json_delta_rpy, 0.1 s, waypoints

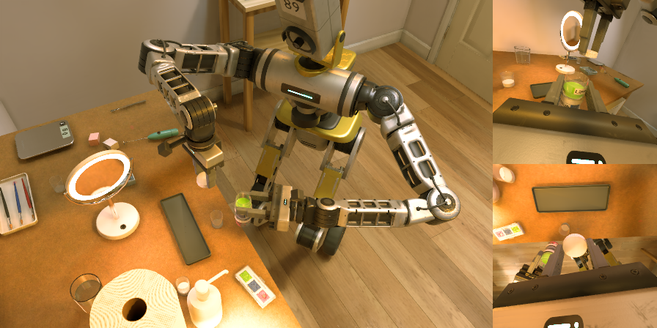R 462 -99 923, 0 0 -100, -42 -91 0, 44. L 452 1 866, 34 -94 0, -94 -34 0, 40. Base. Camera 992 304 1706, -59 -32 -75, -48 88 0

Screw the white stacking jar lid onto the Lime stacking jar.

{"right": {"position": {"x": -4.3, "y": 13.8, "z": 13.7}, "rotation": {"roll": 0.0, "pitch": -0.1, "yaw": 8.9}, "grip": 0.31}, "left": {"position": {"x": 0.8, "y": 0.5, "z": 0.4}, "rotation": {"roll": -0.2, "pitch": 0.2, "yaw": 0.6}, "grip": 0.27}, "base": {"forward": 0.4, "left": 0.1, "turn_left": 0.0}}
